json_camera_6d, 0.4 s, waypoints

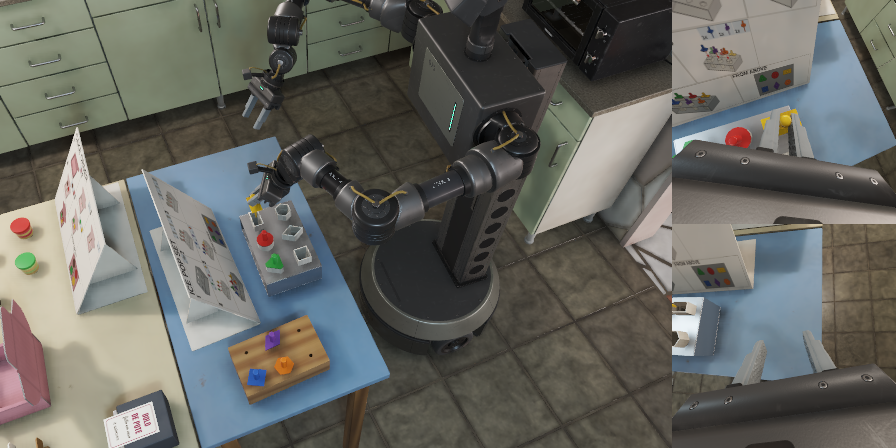R -251 -315 1825, -48 75 45, -59 -66 46, 52. L -224 -69 1651, -62 39 68, 12 -81 57, 13. Camera 1501, 2 -58 -82
{"right": {"position": [-0.251, -0.315, 1.825], "rotation": [-0.642, 0.049, -0.765, -0.594, -0.662, 0.457], "gripper": 0.052}, "left": {"position": [-0.224, -0.069, 1.651], "rotation": [-0.774, -0.438, -0.458, 0.118, -0.810, 0.575], "gripper": 0.013}}

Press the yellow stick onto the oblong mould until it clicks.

{"right": {"position": [-0.251, -0.314, 1.825], "rotation": [-0.642, 0.049, -0.765, -0.594, -0.662, 0.457], "gripper": 0.052}, "left": {"position": [-0.224, -0.040, 1.691], "rotation": [-0.772, -0.443, -0.455, 0.127, -0.809, 0.573], "gripper": 0.006}}
